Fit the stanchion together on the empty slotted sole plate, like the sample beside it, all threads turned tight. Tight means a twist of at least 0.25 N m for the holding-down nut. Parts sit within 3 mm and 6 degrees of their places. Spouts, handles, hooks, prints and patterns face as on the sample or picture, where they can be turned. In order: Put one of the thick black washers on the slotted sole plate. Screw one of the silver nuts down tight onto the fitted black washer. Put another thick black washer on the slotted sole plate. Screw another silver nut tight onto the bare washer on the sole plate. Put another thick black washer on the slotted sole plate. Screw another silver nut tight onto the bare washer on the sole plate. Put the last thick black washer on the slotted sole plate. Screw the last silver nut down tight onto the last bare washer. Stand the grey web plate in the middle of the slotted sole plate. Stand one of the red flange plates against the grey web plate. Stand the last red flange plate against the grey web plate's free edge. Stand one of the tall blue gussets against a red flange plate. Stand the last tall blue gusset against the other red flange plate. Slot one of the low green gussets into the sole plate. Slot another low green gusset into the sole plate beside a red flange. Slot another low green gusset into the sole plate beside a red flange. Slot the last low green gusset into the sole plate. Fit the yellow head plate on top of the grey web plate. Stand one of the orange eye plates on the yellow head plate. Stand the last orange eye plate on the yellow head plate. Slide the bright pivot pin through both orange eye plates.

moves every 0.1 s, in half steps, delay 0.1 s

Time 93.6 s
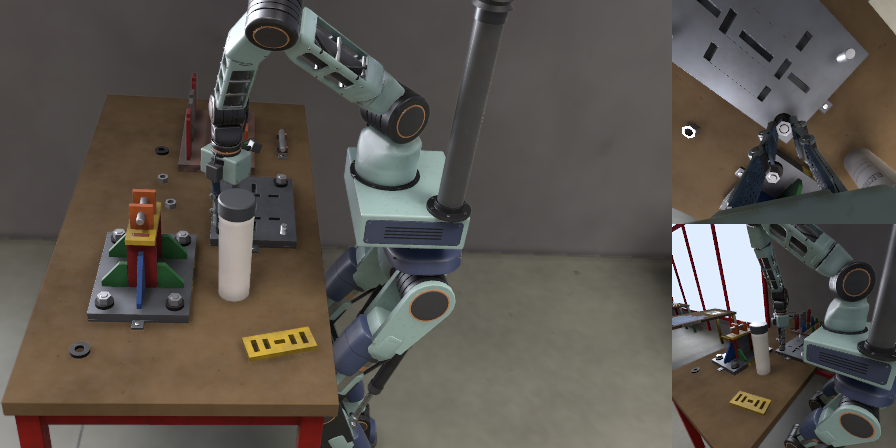C534 R462758626500600500580500439023e484618577

R498500492500606500500e504518472
R498500492500598500500
R498498492500562500500
R500498493500522500500
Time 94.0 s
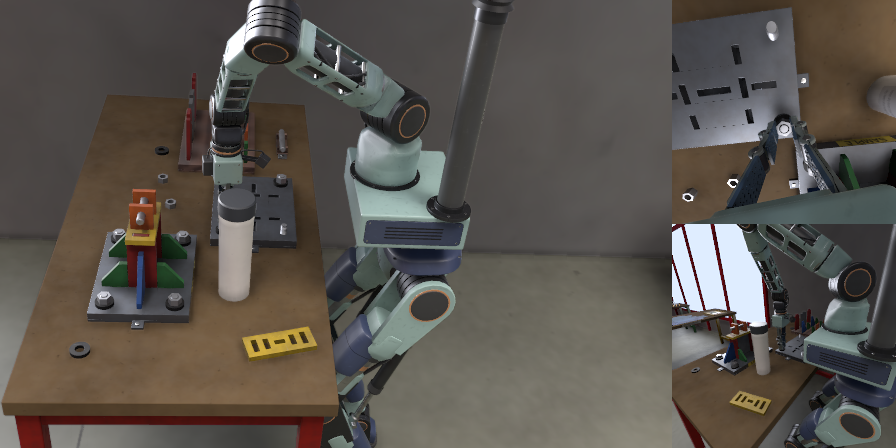C534 R462758626500600500514500401023e485622572

hold
hold
R499498494500498500521
hold
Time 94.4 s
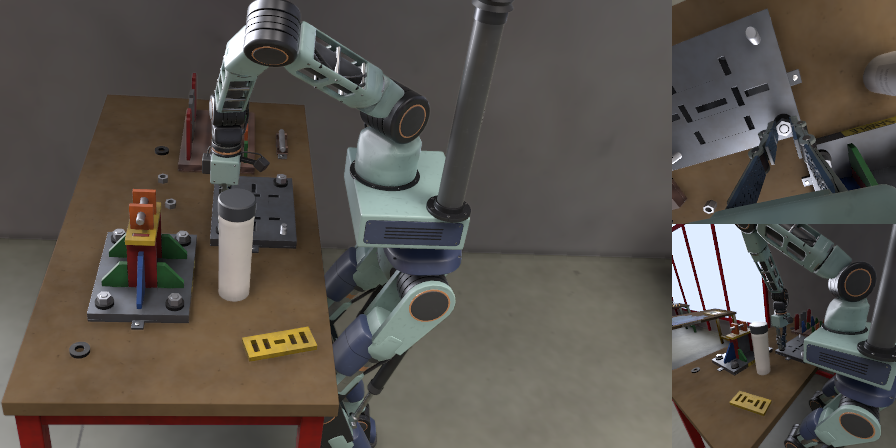C534 R462758626500600500503500400023e485623571

R499500494
hold
hold
hold
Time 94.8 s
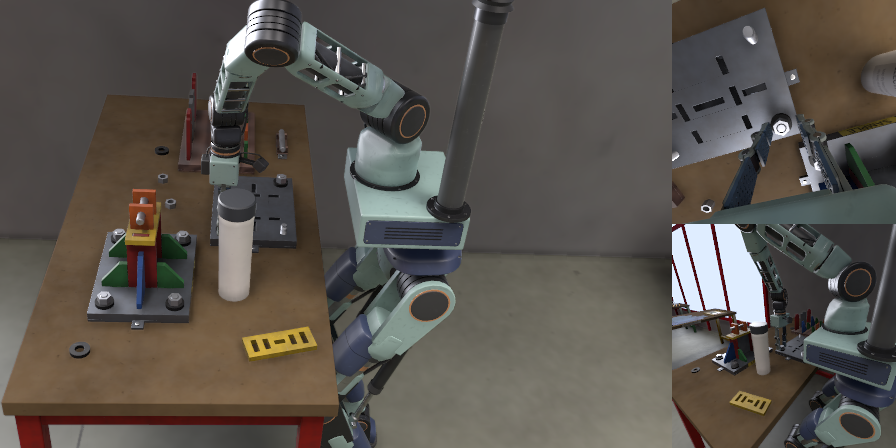C534 R462758625500600500504500400044e485623571

R502500501500476500500
R502500501500434500500e499490513
R500500500498404499500
R500500500498394499500e499484523
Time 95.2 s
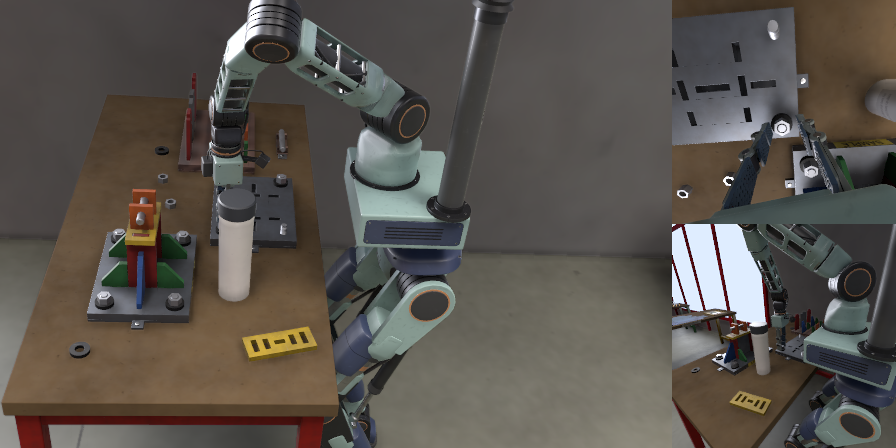C534 R462758625500600500535500406044e485621572

R500500500500392500500
R500498500500392500500e503480525
R500498500500392500500
R500500500500394500500e501482529
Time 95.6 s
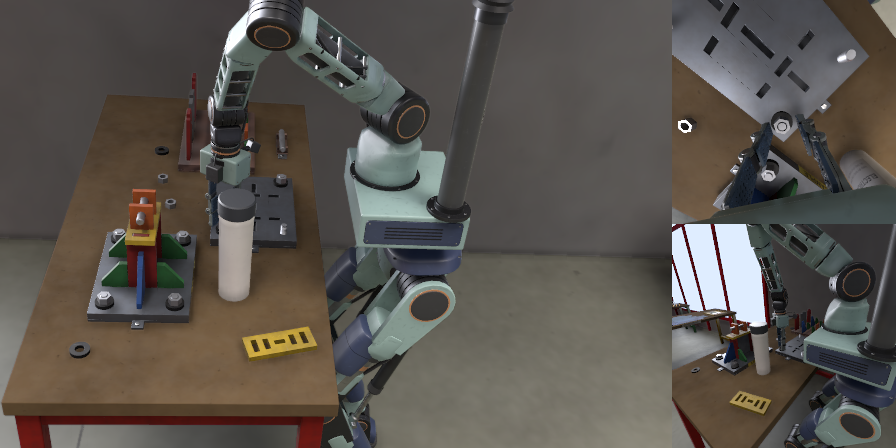C534 R462758625501600500592499460044e485618578

R502500501500392500500
R501500503500392500500e500482533
R499500502500392500500
R498500499500392500500
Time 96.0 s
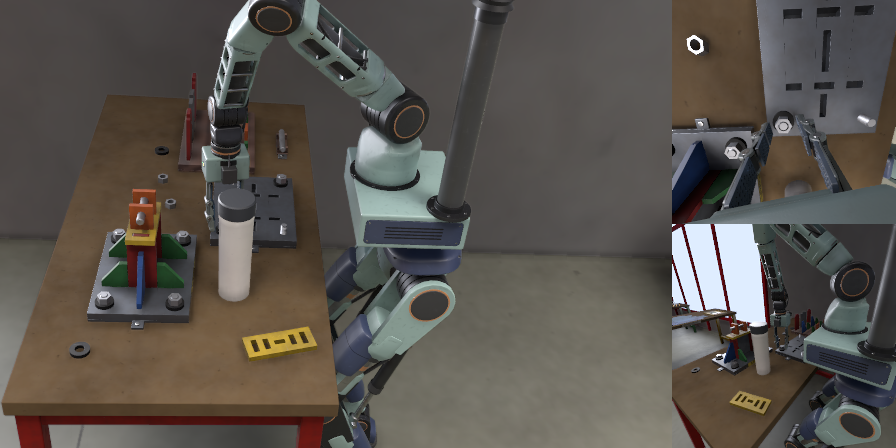C534 R462758625501600500592499539044e485613585

R500500500498392499500e502484537
R500500500498392499500
R500500500500392500500
R500498500500392500500
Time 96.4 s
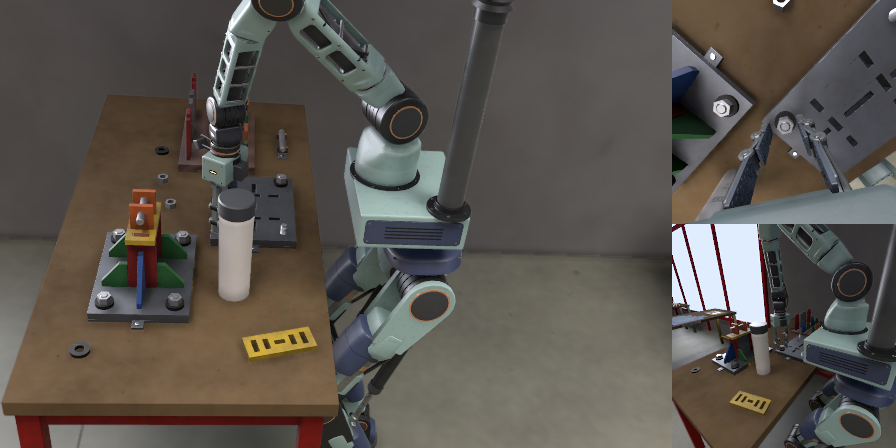C534 R462758625501600500535500594044e486610593

R500500500500394500500
R499500502500394500500e504490538
R500500500500394500500
R500500500500394500500
